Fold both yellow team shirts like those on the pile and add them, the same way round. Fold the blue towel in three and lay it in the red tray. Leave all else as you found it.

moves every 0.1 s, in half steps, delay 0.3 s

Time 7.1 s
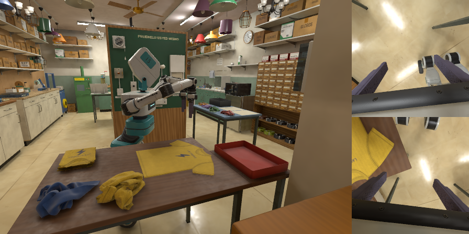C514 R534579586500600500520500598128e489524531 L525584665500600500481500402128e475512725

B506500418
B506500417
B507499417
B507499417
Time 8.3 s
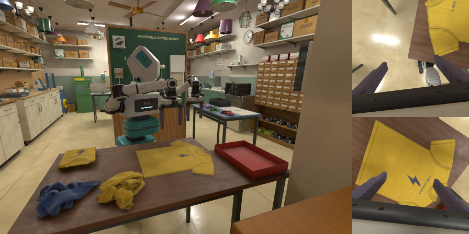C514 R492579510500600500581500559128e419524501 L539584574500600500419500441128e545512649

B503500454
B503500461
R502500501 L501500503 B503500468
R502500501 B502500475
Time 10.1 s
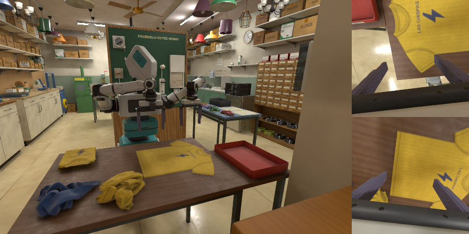C514 R468579495500600500593500537128e395524503 L530584546500600500407500463128e553513618

L532494516496498500500e501506532
L536494518496500500500e502510535
L537494520496500500500e501512537
L537496522496500500500e500514539
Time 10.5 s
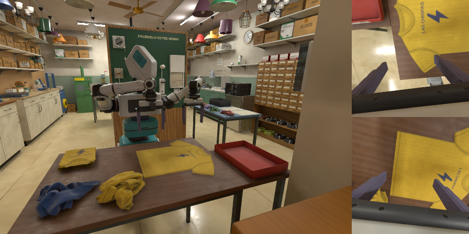C514 R468579495500600500593500537128e395524503 L536582548500600497408499461128e553514624

L538498525495500502500e502518541
L537502527494502504500e504524542
L535506526494502504500e504526542
L531508525494504504500e502530539
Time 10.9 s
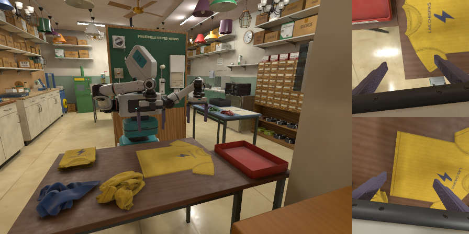C514 R468579495500600500593500537128e395524503 L543581552499600494408497462128e553517631

L528512523493506506500e503534537
L522518521493510508500e504538534
L516520519493512508500e506542530
L511524515493514508500e508548524
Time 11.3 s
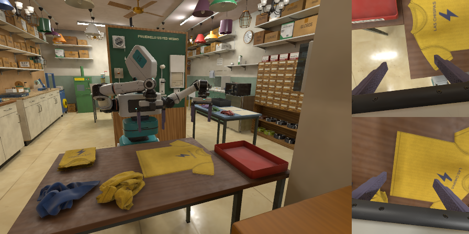C514 R468579495500600500593500537128e395524503 L550582558495599489407491464128e554523640

L505528508492518510500e511554517
L497530501490520509500e509550510
L493530495491524507500e511554504
L486530491491526507500e514554492
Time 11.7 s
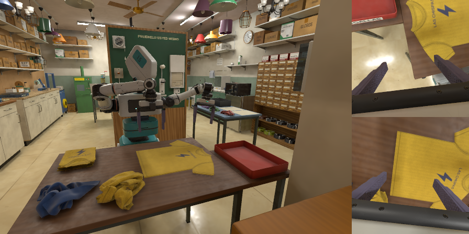C514 R468579495500600500593500537128e395524503 L554588562486597482405482475128e556536648

L480530484491530507500e515548484
L476528478492532505500e517548477
L474524473490534503500e518542470
L471520470491536501500
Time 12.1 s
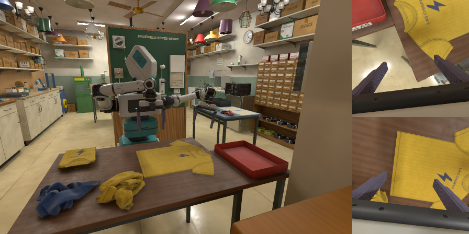C514 R468579495500600500593500537128e395524503 L552594560476595479404474495128e559547647

L466518470492538499500
Re500500500 L467516468493540497500e514522458
L467512468491540495500e514510456
Re500500500 L468506465492544493500e512502451
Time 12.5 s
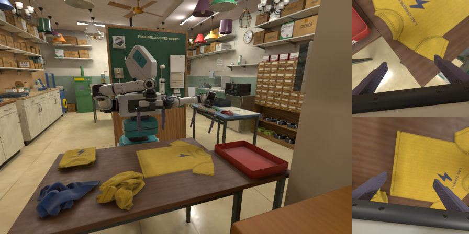C514 R468579495500600500593500537128e395524503 L546599554468593480406473522128e562556639

L471506468495542492500e512500451
Re500500500 L478502474496538488500e507492453
Re500500500 L481500478497536486500e505484457
L485496477497534486500e502480460
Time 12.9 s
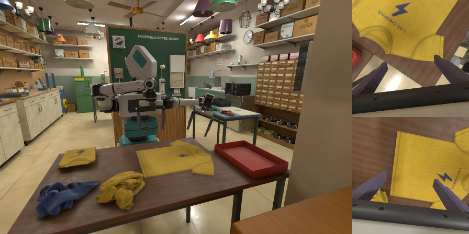C514 R468579495500600500593500537128e395524503 L540601548466593484415477548128e564557632

Re500500500 L488496481497532486500e501476462
L493494485497532484500e500476466
L499492487500530483500e499470470
L502492488502526484500e498468471
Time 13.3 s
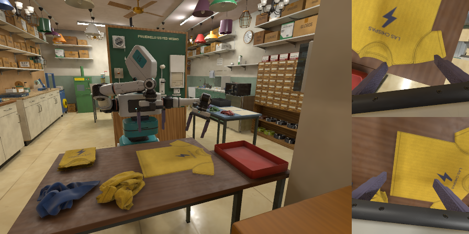C514 R468579495500600500593500537128e395524503 L535601542473596491432487572128e566553619

L506490489501522485500e496472475
L507490492501520485500e495470479
L508490495501518485500e495470485
L508490495501516485500e495474485
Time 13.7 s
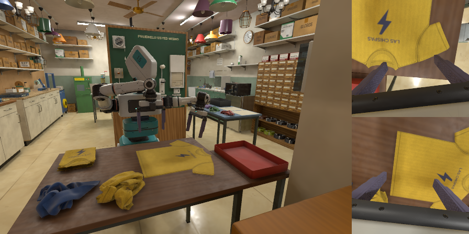C514 R468579495500600500593500537128e395524503 L535600539483599496448495585128e565547613

L510490497500514487500e495474492
L510492497502512490500e495478492
L507492498501508492500e496484494
L507494498502506494500e498490495
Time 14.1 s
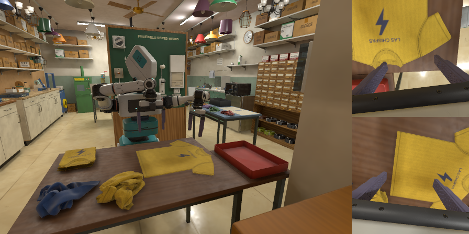C514 R468579495500600500593500537128e395524503 L537597538494600499460499592128e564541610

L504496500501504496500
L502498501501502498500
hold
hold
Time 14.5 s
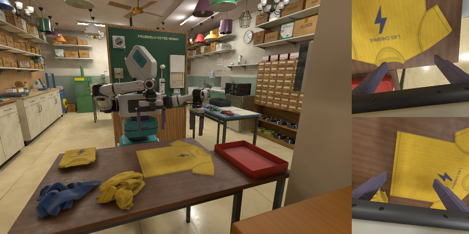C514 R468579495500600500593500537128e395524503 L539596538499600500466500594128e563538608

hold
R497504501500516500492 L500502500501500498492
R495508502500532500484 L500504500501500498484
R492514504500538500500 L500508500
R490520505500538500476 L502512501500500500476
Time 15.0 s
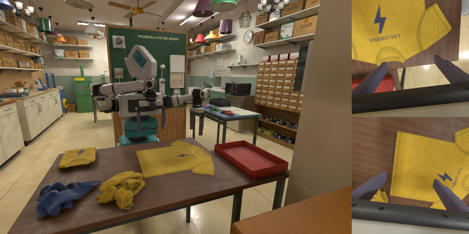C514 R468579495500600500593500536128e395524503 L539596538500600500466500594128e563538608

R486528508500538500500 L502516501
R484534509500538500492 L500520500500500500485
R479538509500538500500 L498522499
R477542511500538500492 L500524500500500500492
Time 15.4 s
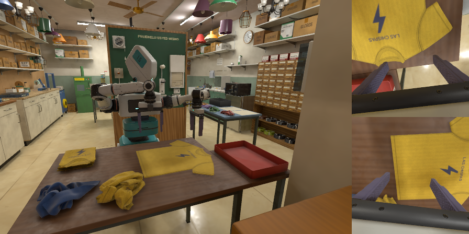C514 R466583496500600500600500508104e392524502 L539598538500600500466500594104e563539608

R474544512500538500500 L500524500e501504503
R474546514502538501492 L500526500497500501492e500502504
R474548514502538501500 L500526500
R474548512500538500492e476506495 L500528500500500500492
